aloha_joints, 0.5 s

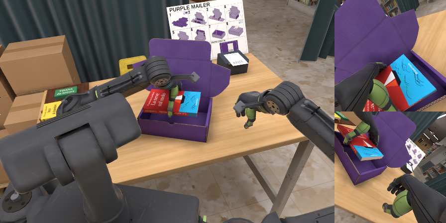R joints 95 69 -73 116 82 -67 26, 481 -247 913, 13 6 -99, 91 40 14, 35, tips 15 22 124, 21 72 126, 4 71 125, -13 71 122, -28 74 109. L joints 90 13 -66 90 53 -101 64, 538 -5 913, 0 0 -100, -100 4 0, 96, tips 17 23 117, 22 -110 120, 5 -107 125, -12 -108 121, -27 -105 102. Torso joints 222. Base. Camera -144 -157 1461, 74 20 -64, 21 -98 -6
[1.568, 0.223, -1.143, 1.575, 0.930, -1.759, 1.113, 1.00, 0.017, 0.023, 0.117, 0.022, -0.110, 0.120, 0.005, -0.107, 0.125, -0.012, -0.108, 0.121, -0.027, -0.105, 0.102, 1.658, 1.206, -1.278, 2.028, 1.432, -1.175, 0.461, 0.36, 0.015, 0.022, 0.124, 0.021, 0.072, 0.126, 0.004, 0.071, 0.125, -0.013, 0.071, 0.122, -0.028, 0.074, 0.109, 0.222, 0.000, 0.000, 0.000]

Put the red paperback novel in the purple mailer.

[1.574, 0.220, -1.237, 1.535, 0.940, -1.663, 1.139, 1.00, 0.012, 0.016, 0.119, 0.022, -0.100, 0.124, 0.005, -0.095, 0.126, -0.011, -0.099, 0.123, -0.027, -0.103, 0.103, 1.657, 1.206, -1.278, 2.029, 1.430, -1.175, 0.462, 0.36, 0.015, 0.021, 0.124, 0.021, 0.072, 0.126, 0.004, 0.071, 0.125, -0.012, 0.071, 0.122, -0.027, 0.074, 0.109, 0.222, 0.000, 0.000, 0.000]
